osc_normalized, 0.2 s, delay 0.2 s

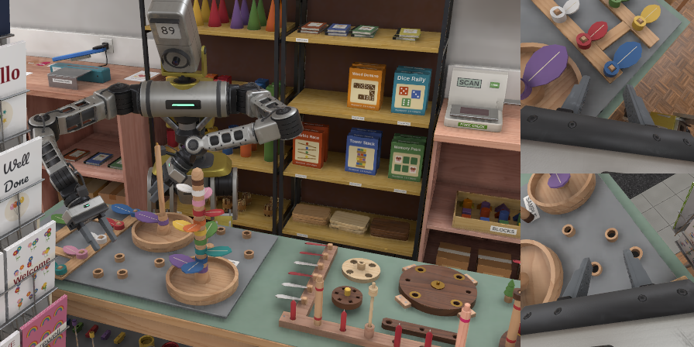R 619 -168 944, 45 57 -69, 79 -62 0, 48. L 345 -78 951, 17 -67 -72, -97 -23 -3, 52. Base. Camera 2018 259 1800, -91 0 -42, 0 100 0

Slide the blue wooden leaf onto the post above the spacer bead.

[0.081, -0.025, -0.040, 0.000, 0.000, 0.000, 0.12, 0.009, -0.088, -0.047, -0.008, -0.004, -0.027, 0.06, 0.000, 0.000, 0.000]
